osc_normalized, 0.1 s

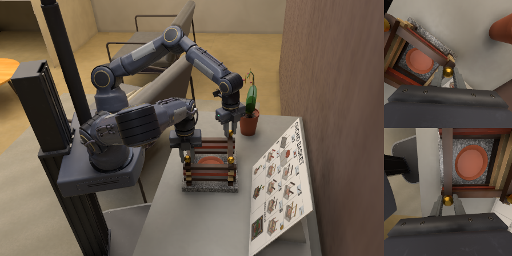R 338 -202 149, 0 0 -100, 99 -17 0, 25. L 532 -86 150, 0 0 -100, 94 33 0, 25. Base. Camera 255 -1082 937, 10 80 -59, 98 -17 -6

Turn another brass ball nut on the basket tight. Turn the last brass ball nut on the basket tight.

[0.000, -0.001, 0.003, 0.000, 0.000, 0.005, 1.00, 0.001, -0.004, 0.001, 0.000, -0.001, 0.006, 1.00, 0.000, 0.000, 0.000]
